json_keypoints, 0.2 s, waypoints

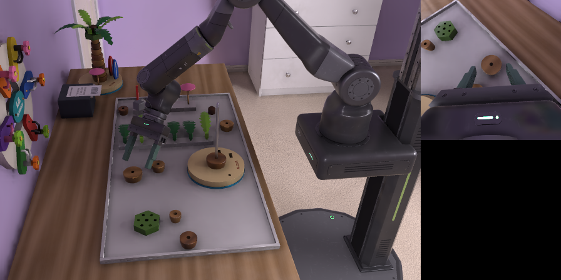R 694 56 54, 40 57 -72, 81 -58 0, 68. Base. Camera 625 1091 838, -11 -81 -57, -99 12 2
{"arm": {"points": [645.6, -11.6, 140.2, 658.0, 82.0, 54.0, 729.8, 30.6, 53.7]}, "base": [0.0, 0.0, 0.000]}

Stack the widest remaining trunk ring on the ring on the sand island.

{"arm": {"points": [651.5, -4.0, 129.4, 663.9, 89.6, 43.2, 735.6, 38.2, 42.9]}, "base": [-0.1, 0.1, 0.000]}
